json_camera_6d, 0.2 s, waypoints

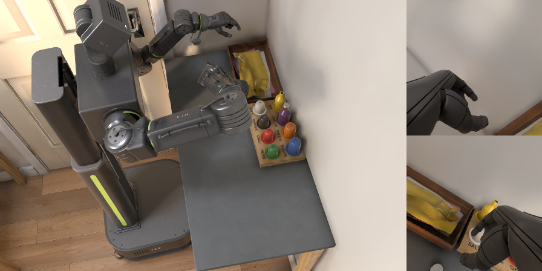R 130 -154 1499, 6 33 94, 99 -12 -2, 20, tips 12 16 104, 13 62 106, 6 37 62, -8 34 56, -18 33 50. L 115 -392 1541, 65 30 70, -74 46 49, 17, tips 12 -19 105, 13 -61 106, 5 -36 62, -8 -34 55, -18 -33 50. Base. Camera 1311, -6 -52 -85
{"right": {"position": [0.130, -0.154, 1.499], "rotation": [-0.112, -0.936, 0.332, 0.992, -0.125, -0.017], "gripper": 0.020, "thumb": [0.012, 0.016, 0.104], "index": [0.013, 0.062, 0.106], "middle": [0.006, 0.037, 0.062], "ring": [-0.008, 0.034, 0.056], "little": [-0.018, 0.033, 0.050]}, "left": {"position": [0.115, -0.392, 1.541], "rotation": [0.178, 0.834, -0.522, -0.736, 0.465, 0.492], "gripper": 0.017, "thumb": [0.012, -0.019, 0.105], "index": [0.013, -0.061, 0.106], "middle": [0.005, -0.036, 0.062], "ring": [-0.008, -0.034, 0.055], "little": [-0.018, -0.033, 0.050]}, "base": [0.000, 0.000, 0.000]}

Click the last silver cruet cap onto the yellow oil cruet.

{"right": {"position": [0.110, -0.148, 1.526], "rotation": [-0.205, -0.921, 0.331, 0.978, -0.205, 0.034], "gripper": 0.020, "thumb": [0.012, 0.017, 0.104], "index": [0.013, 0.062, 0.106], "middle": [0.006, 0.037, 0.062], "ring": [-0.008, 0.034, 0.056], "little": [-0.018, 0.033, 0.048]}, "left": {"position": [0.115, -0.392, 1.541], "rotation": [0.179, 0.835, -0.520, -0.736, 0.464, 0.493], "gripper": 0.017, "thumb": [0.012, -0.019, 0.105], "index": [0.012, -0.062, 0.106], "middle": [0.005, -0.036, 0.062], "ring": [-0.008, -0.034, 0.055], "little": [-0.018, -0.033, 0.049]}, "base": [0.000, 0.001, 0.000]}
